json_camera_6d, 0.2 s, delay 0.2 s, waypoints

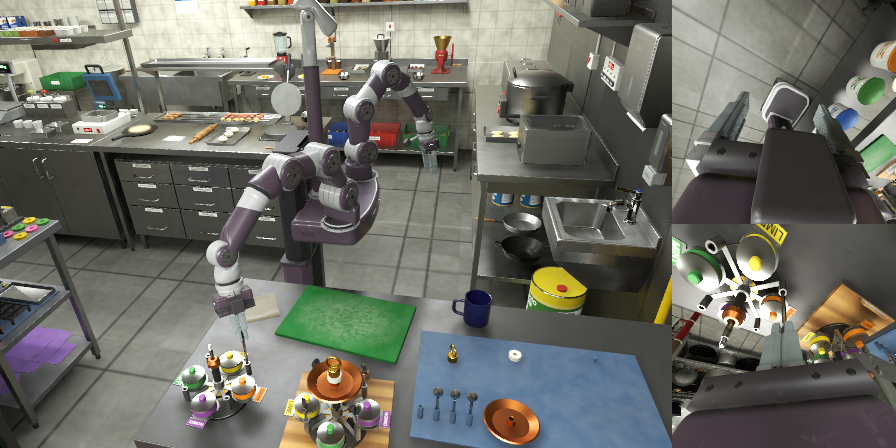R -247 289 1239, 16 95 25, 88 -26 40, 5. L 401 -240 2010, 20 91 35, 9 34 -94, 94. Base. Camera 1041, -5 -87 -50
{"right": {"position": [-0.247, 0.289, 1.239], "rotation": [-0.450, -0.154, 0.880, 0.878, -0.255, 0.405], "gripper": 0.005}, "left": {"position": [0.401, -0.240, 2.010], "rotation": [0.975, -0.222, 0.010, 0.087, 0.343, -0.935], "gripper": 0.094}, "base": [0.000, 0.000, 0.000]}

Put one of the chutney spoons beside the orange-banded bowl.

{"right": {"position": [-0.247, 0.293, 1.242], "rotation": [-0.447, -0.153, 0.881, 0.878, -0.265, 0.399], "gripper": 0.000}, "left": {"position": [0.402, -0.240, 2.010], "rotation": [0.975, -0.221, 0.010, 0.087, 0.342, -0.936], "gripper": 0.094}, "base": [0.001, 0.000, 0.000]}
